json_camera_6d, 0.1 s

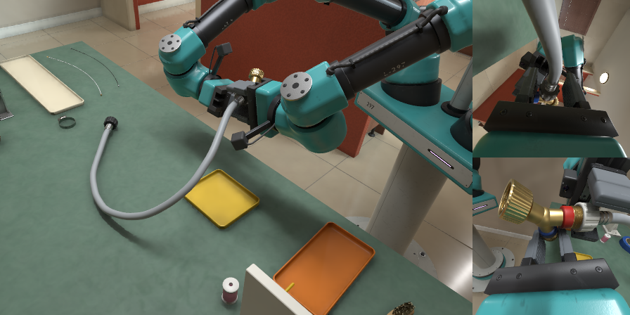R 27 -105 825, 78 48 -39, -54 21 -82, 25. L 5 -117 763, -72 -32 62, -10 -84 -54, 45. Camera 617, 6 -77 -64
{"right": {"position": [0.027, -0.105, 0.825], "rotation": [0.311, -0.853, -0.419, -0.537, 0.206, -0.818], "gripper": 0.025}, "left": {"position": [0.005, -0.117, 0.763], "rotation": [-0.692, 0.446, -0.569, -0.098, -0.838, -0.537], "gripper": 0.045}}

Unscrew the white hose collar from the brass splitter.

{"right": {"position": [0.027, -0.105, 0.825], "rotation": [0.311, -0.854, -0.417, -0.537, 0.204, -0.819], "gripper": 0.000}, "left": {"position": [0.003, -0.116, 0.762], "rotation": [-0.686, 0.363, -0.631, 0.204, -0.736, -0.646], "gripper": 0.045}}
